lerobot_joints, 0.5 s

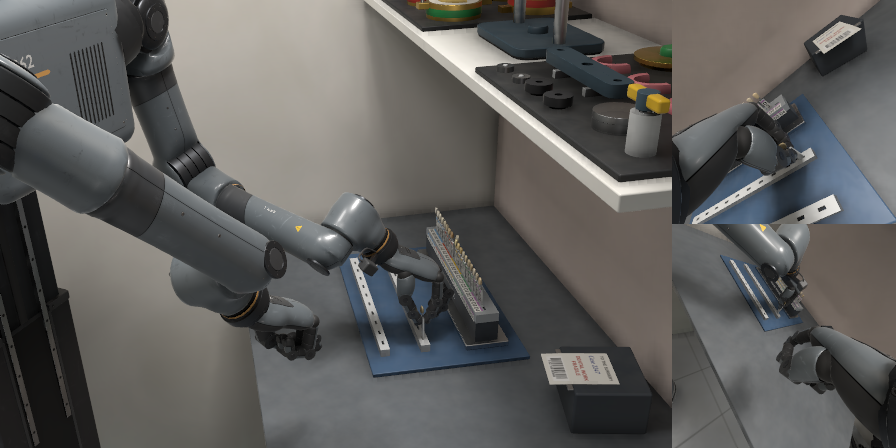R joints 92 47 -120 103 -118 9 -145, 442 -18 157, 1 0 -100, 46 89 0, 0, tips 36 77 95, 30 110 121, 6 41 65, -13 37 59. L joints -3 16 -17 92 -20 -62 62, 529 307 65, 4 3 -100, -81 -58 -5, 8, tips 23 -40 123, 24 -53 123, 6 -76 125, -15 -76 121. Torso joints 877. Base. Camera 890 -783 804, -38 81 -44, 91 41 -4
{"right_j1.pos": 92.4, "right_j2.pos": 47.1, "right_j3.pos": -120.0, "right_j4.pos": 103.2, "right_j5.pos": -118.1, "right_j6.pos": 9.5, "right_j7.pos": -144.9, "right_grip.pos": 0, "right_thumb_x.pos": 35.6, "right_thumb_y.pos": 77.0, "right_thumb_z.pos": 94.8, "right_index_x.pos": 29.5, "right_index_y.pos": 110.1, "right_index_z.pos": 120.9, "right_middle_x.pos": 5.6, "right_middle_y.pos": 40.5, "right_middle_z.pos": 64.6, "right_ring_x.pos": -13.0, "right_ring_y.pos": 37.4, "right_ring_z.pos": 59.4, "left_j1.pos": -2.7, "left_j2.pos": 15.8, "left_j3.pos": -17.0, "left_j4.pos": 92.0, "left_j5.pos": -20.1, "left_j6.pos": -62.2, "left_j7.pos": 62.0, "left_grip.pos": 9, "left_thumb_x.pos": 23.4, "left_thumb_y.pos": -39.7, "left_thumb_z.pos": 123.1, "left_index_x.pos": 24.1, "left_index_y.pos": -53.2, "left_index_z.pos": 123.4, "left_middle_x.pos": 5.6, "left_middle_y.pos": -75.8, "left_middle_z.pos": 124.8, "left_ring_x.pos": -15.2, "left_ring_y.pos": -76.1, "left_ring_z.pos": 121.1, "t1.pos": 877.0, "forward.pos": 0.0, "left.pos": 0.0, "turn_left.pos": 0.0}

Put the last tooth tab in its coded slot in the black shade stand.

{"right_j1.pos": 92.8, "right_j2.pos": 46.8, "right_j3.pos": -120.4, "right_j4.pos": 102.9, "right_j5.pos": -117.6, "right_j6.pos": 9.1, "right_j7.pos": -145.0, "right_grip.pos": 0, "right_thumb_x.pos": 35.5, "right_thumb_y.pos": 77.0, "right_thumb_z.pos": 94.7, "right_index_x.pos": 29.4, "right_index_y.pos": 110.1, "right_index_z.pos": 120.9, "right_middle_x.pos": 5.6, "right_middle_y.pos": 40.3, "right_middle_z.pos": 65.0, "right_ring_x.pos": -12.8, "right_ring_y.pos": 37.3, "right_ring_z.pos": 59.4, "left_j1.pos": 3.3, "left_j2.pos": 18.6, "left_j3.pos": -13.6, "left_j4.pos": 99.8, "left_j5.pos": -12.9, "left_j6.pos": -73.8, "left_j7.pos": 55.0, "left_grip.pos": 0, "left_thumb_x.pos": 25.2, "left_thumb_y.pos": -54.9, "left_thumb_z.pos": 117.2, "left_index_x.pos": 23.1, "left_index_y.pos": -40.4, "left_index_z.pos": 117.5, "left_middle_x.pos": 5.6, "left_middle_y.pos": -75.4, "left_middle_z.pos": 124.8, "left_ring_x.pos": -15.7, "left_ring_y.pos": -76.1, "left_ring_z.pos": 121.1, "t1.pos": 876.5, "forward.pos": 0.0, "left.pos": 0.0, "turn_left.pos": 0.0}
